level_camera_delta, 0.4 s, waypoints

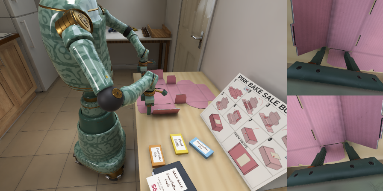R 35 587 706, -1 100 10, 9 10 -99, 60. L 5 588 1052, 1 100 -8, 9 -8 -99, 61. Base. Camera 603, 1 57 82, 100 -1 0

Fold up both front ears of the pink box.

R498492514502500500499 L500492484497500500499 B500500500
